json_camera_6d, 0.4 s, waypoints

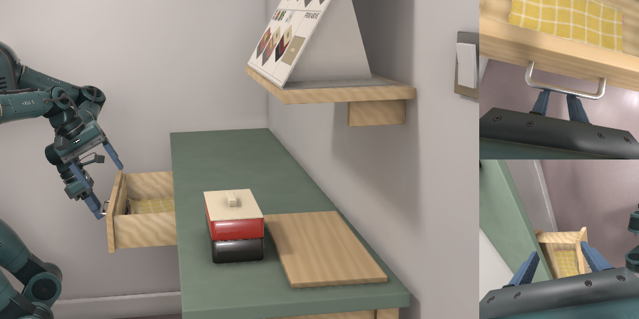R -331 35 1516, 47 80 36, -86 50 2, 80. L -406 153 1818, 48 83 27, 12 24 -96, 32. Base. Camera 1281, -2 -97 -24
{"right": {"position": [-0.331, 0.035, 1.516], "rotation": [0.166, 0.325, -0.931, -0.865, 0.502, 0.021], "gripper": 0.080}, "left": {"position": [-0.406, 0.153, 1.818], "rotation": [0.867, -0.498, -0.016, 0.121, 0.241, -0.963], "gripper": 0.032}, "base": [0.000, 0.000, 0.000]}

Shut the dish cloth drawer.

{"right": {"position": [-0.330, 0.035, 1.516], "rotation": [0.166, 0.326, -0.931, -0.865, 0.502, 0.021], "gripper": 0.080}, "left": {"position": [-0.358, 0.150, 1.824], "rotation": [0.865, -0.502, -0.018, 0.120, 0.241, -0.963], "gripper": 0.032}, "base": [0.000, 0.000, 0.000]}
